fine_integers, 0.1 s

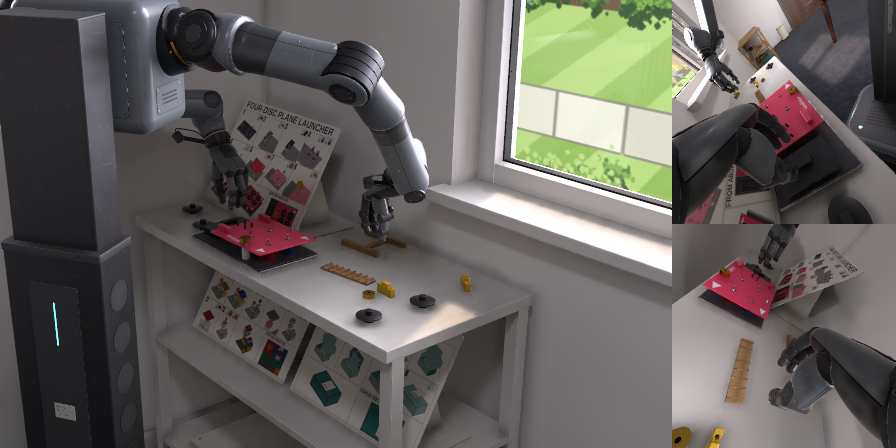R 366 -460 105, 0 0 -100, 73 69 0, 36, tips 17 20 123, 26 73 124, 6 73 124, -13 40 67. L 481 -47 94, 0 -1 -100, 51 86 -1, 33, tips 17 -22 123, 26 -72 124, 6 -72 124, -13 -40 67. Base. Camera -1542 -1036 849, 89 31 -34, 33 -94 0
36601,-45997,10517,12444,28815,2,3605,1712,2034,12344,2591,7297,12438,560,7280,12429,-1310,4020,6676,48076,-4694,9363,8321,30267,-96,3333,1660,-2206,12323,2580,-7178,12437,560,-7200,12393,-1310,-4021,6653,0,0,0

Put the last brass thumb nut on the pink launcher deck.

32241,-47751,10397,8593,30252,110,3605,1717,2012,12346,2544,7306,12434,560,7286,12425,-1320,4028,6627,48158,-4581,9328,8467,30280,18,3299,1665,-2192,12324,2536,-7111,12432,560,-7206,12389,-1331,-4022,6624,1,-10,0
